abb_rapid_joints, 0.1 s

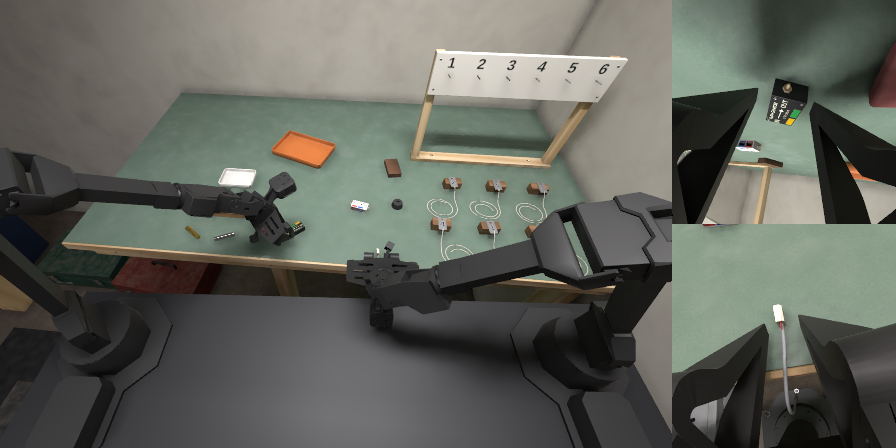R joints 83 23 110 -60 62 -58, 265 -91 16, 76 -5 -64, -4 -100 3, 24. L joints 49 7 123 12 17 -16, 338 136 26, 31 -45 -84, 81 59 -1, 40. Camera -131 2 640, 62 2 -78, 3 -100 0
T_ROB_R: MoveAbsJ [82.8,23.3,109.9,-60.3,61.7,-58.4], vmax, fine, tool0;
T_ROB_R: g_MoveTo 24.0;
T_ROB_L: MoveAbsJ [48.6,6.8,123.5,11.8,17.2,-15.5], vmax, fine, tool0;
T_ROB_L: g_MoveTo 40.0;

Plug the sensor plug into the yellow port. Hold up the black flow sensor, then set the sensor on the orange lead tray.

T_ROB_R: MoveAbsJ [82.6,23.4,109.9,-60.4,61.5,-58.3], vmax, fine, tool0;
T_ROB_L: MoveAbsJ [48.6,6.9,123.5,12.0,17.2,-15.6], vmax, fine, tool0;
